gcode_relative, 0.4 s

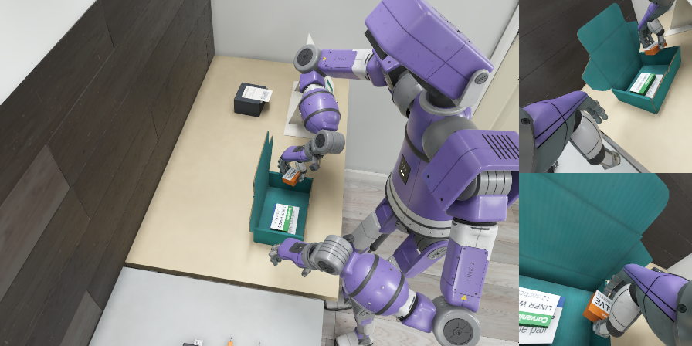R 293 -205 107, 0 2 -100, 73 -69 -2, 40, tips 15 15 124, 21 71 125, 4 71 125, -13 71 121. L 370 134 138, 1 -1 -100, -64 77 -1, 62, tips 15 -8 125, 21 -85 126, 4 -86 125, -13 -86 122. Base. Camera 571 646 1147, -13 -64 -76, -98 18 1

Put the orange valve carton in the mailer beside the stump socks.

T1 G91 G1 X6.5 Y17.5 Z-3.0 A-2.5 B-1.4 C15.8 S25.8
T2 G91 G1 X0.0 Y0.0 Z0.0 A0.0 B0.0 C0.0 S62.2
